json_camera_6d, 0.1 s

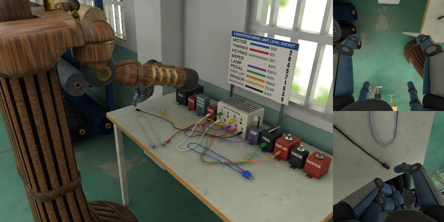R -180 -58 1833, -35 73 59, -80 -56 22, 0, tips 0 33 124, 35 0 179, -1 -29 69, -35 0 179. L -573 -405 1880, 2 89 45, 99 4 -13, 195, tips 0 110 179, 110 0 179, 0 -110 179, -110 0 179. Base. Camera 1640, -2 -89 -45
{"right": {"position": [-0.180, -0.058, 1.833], "rotation": [-0.494, 0.397, -0.773, -0.798, -0.561, 0.222], "gripper": 0.000, "thumb": [0.000, 0.033, 0.124], "index": [0.035, 0.000, 0.179], "middle": [-0.001, -0.029, 0.069], "ring": [-0.035, 0.000, 0.179]}, "left": {"position": [-0.573, -0.405, 1.880], "rotation": [0.136, -0.448, 0.884, 0.991, 0.041, -0.131], "gripper": 0.195, "thumb": [0.000, 0.110, 0.179], "index": [0.110, 0.000, 0.179], "middle": [0.000, -0.110, 0.179], "ring": [-0.110, 0.000, 0.179]}, "base": [0.000, 0.000, 0.000]}

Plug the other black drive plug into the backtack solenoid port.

{"right": {"position": [-0.175, -0.048, 1.833], "rotation": [-0.498, 0.399, -0.770, -0.797, -0.560, 0.226], "gripper": 0.000, "thumb": [0.000, 0.033, 0.123], "index": [0.035, 0.000, 0.179], "middle": [0.001, -0.026, 0.059], "ring": [-0.034, 0.000, 0.179]}, "left": {"position": [-0.573, -0.405, 1.880], "rotation": [0.136, -0.448, 0.884, 0.990, 0.041, -0.131], "gripper": 0.195, "thumb": [0.000, 0.110, 0.179], "index": [0.110, 0.000, 0.179], "middle": [0.000, -0.110, 0.179], "ring": [-0.110, 0.000, 0.179]}, "base": [0.000, 0.000, 0.000]}
